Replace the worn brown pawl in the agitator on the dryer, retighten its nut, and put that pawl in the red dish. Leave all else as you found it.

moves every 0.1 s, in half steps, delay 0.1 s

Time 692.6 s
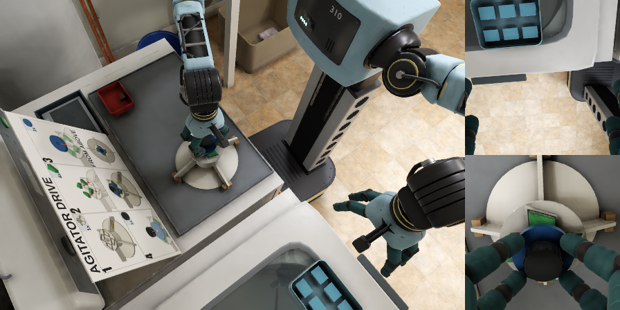C564 R493687349500600500431500427028t519478631i519522631m481523631r481478631e485632426 L571645283500600500448500585112t519566631i519434631m481434631r481566631e639604315

R499500503498354501500
R501498502498354501500e502500495
R502498504501354502500
R502498504501354502500
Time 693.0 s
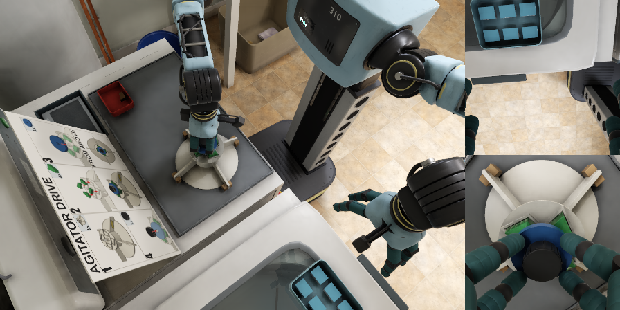C564 R493687349500600499507499400028t519478631i519522631m481523631r481478631e485632426 L571645283500600500448500585112t519566631i519434631m481434631r481566631e639604315

R502500504501354502500e502500495
R502498504500354500500 Le497508495
R500498504500354500500
R500498504500354500500e503498494
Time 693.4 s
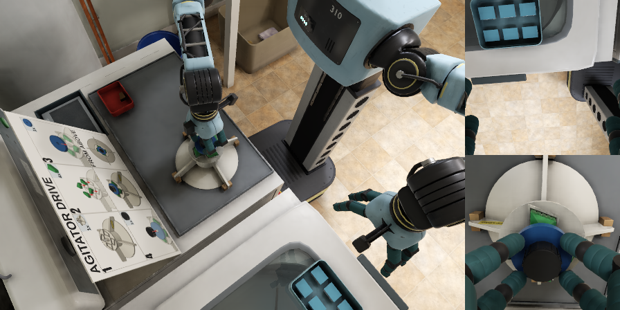C564 R493687349500600500579500438028t519478631i519522631m481523631r481478631e485633426 L571645283500600500448500585112t519566631i519434631m481434631r481566631e639605314

R499498503501354502500
R501498502499352503500
R502498504498354501500
R502498504500354500500t500504501i500494500m500496501r500504501e501500497
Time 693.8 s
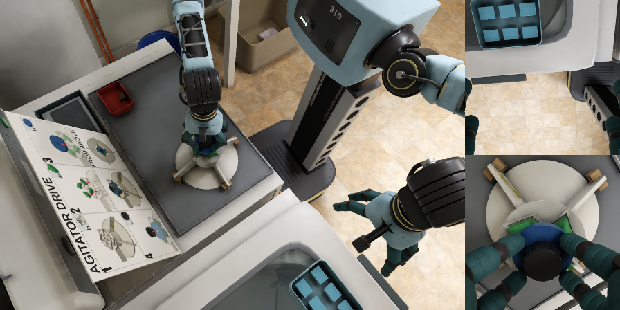C564 R493687349500600500599500517028t519478631i519522631m481523631r481478631e485633426 L571645283500600500448500585112t519566631i519434631m481434631r481566631e639605314

R500500504500354500500
R499500503499354503500t500505500i500494500m500496500r500504500
R502500504498354501500t500506500i500494500m500495500r500506500e501498497 Le497500499
R502498504498362501500t500506500i500494500m500494500r500506500
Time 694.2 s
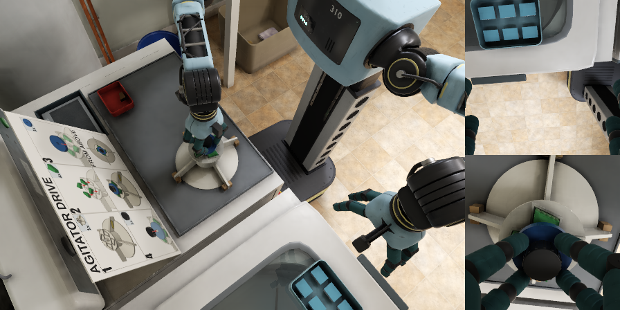C564 R493687349500600500554500584017t519483631i519516631m481519631r481481631e485633426 L571645283500600500448500585112t519566631i519434631m481434631r481566631e639605314

R502498504500400500500t500506500i500494500r500505500
R502498504500444500500t500501500i500494500m500495500r500506500
Ri500499500m500494500r500501500
Ri500500499
